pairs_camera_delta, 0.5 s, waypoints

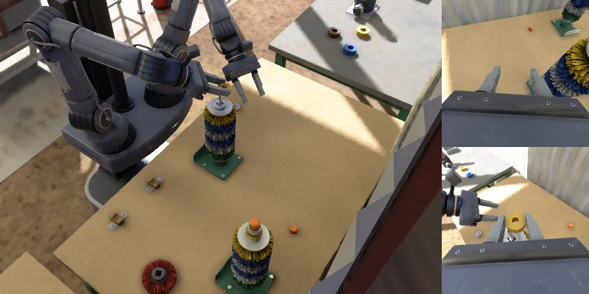R 6 -170 1190, 82 14 55, 28 74 -61, 37. L 104 -167 1365, 40 92 5, -86 39 -33, 55. Base. Camera 1894, 0 -64 -77

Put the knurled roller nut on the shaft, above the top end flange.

R: position x=-13 y=-16 z=+0 rotation rx=+0.0 ry=-0.7 rz=-0.7 grip=-12 | L: position x=+0 y=-1 z=+0 | base forward=+0 left=+0 turn_left=+0.0
